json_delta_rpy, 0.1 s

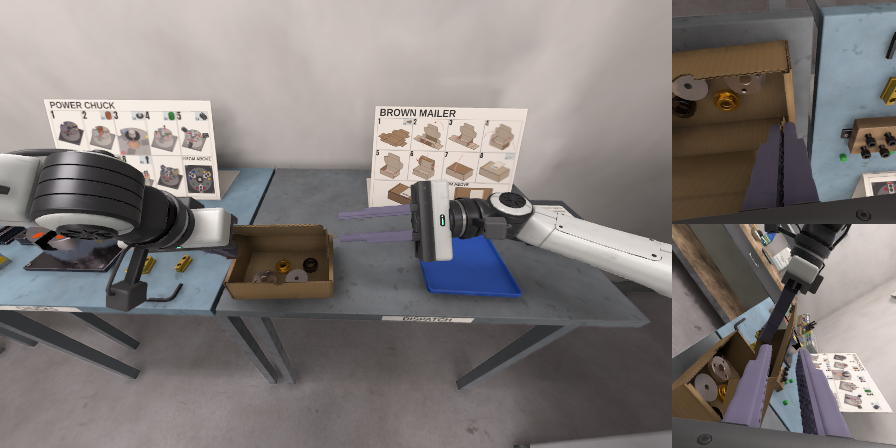R 428 -51 190, 9 99 -10, 67 2 75, 26. L 459 176 117, 50 -4 -87, 4 100 -3, 2. Base. Head -5 43. Camera 152 -8 457, 73 -7 -68, -9 -100 0

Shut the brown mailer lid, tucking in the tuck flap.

{"right": {"position": {"x": 0.7, "y": 4.2, "z": 0.9}, "rotation": {"roll": 2.6, "pitch": 2.4, "yaw": 1.6}}, "left": {"grip": 0.02}}
